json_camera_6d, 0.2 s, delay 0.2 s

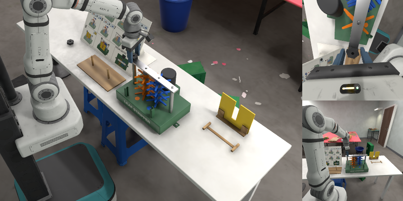R -76 -195 1528, -1 66 75, -51 64 -57, 47. Base. Camera 1252, 1 -66 -75
{"arm": {"position": [-0.076, -0.195, 1.528], "rotation": [0.863, 0.384, -0.329, -0.505, 0.644, -0.574], "gripper": 0.047}, "base": [0.000, 0.000, 0.000]}

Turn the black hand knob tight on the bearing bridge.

{"arm": {"position": [-0.076, -0.194, 1.528], "rotation": [0.925, 0.290, -0.246, -0.380, 0.692, -0.614], "gripper": 0.025}, "base": [0.000, 0.000, 0.000]}
